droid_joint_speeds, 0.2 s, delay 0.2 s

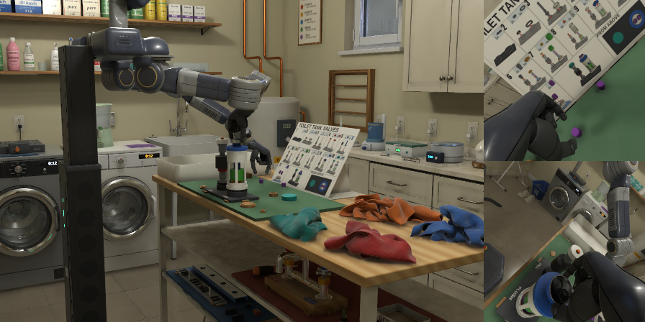R joints 43 81 -85 92 109 -72 -52, 442 -80 238, 0 0 -100, -12 99 0, 29, tips 14 17 124, 15 78 125, 7 44 68, -10 40 61, -21 40 55. L joints 20 83 -123 55 74 -27 45, 670 138 68, 0 0 -100, -98 19 0, 21, tips 15 -21 124, 15 -72 125, 6 -43 74, -10 -40 66, -22 -39 60. Torso joints 704. Base. Camera -468 -1840 451, 46 87 -15, 88 -47 0

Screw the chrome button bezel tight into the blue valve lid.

[0.11, 0.23, -0.25, 0.63, -1.29, 0.41, 2.40, 0.85, 0.000, 0.000, 0.000, 0.000, 0.000, 0.000, 0.000, 0.005, -0.014, 0.000, 0.000, 0.000, -0.002, 0.005, -0.009, 0.00, 0.00, 0.00, -0.01, 0.01, 0.00, -0.01, 0.78, 0.000, 0.000, 0.000, 0.000, 0.000, 0.000, 0.000, 0.000, 0.000, 0.000, 0.000, 0.000, 0.000, 0.000, 0.000, 0.001, 0.000, 0.000, 0.00]
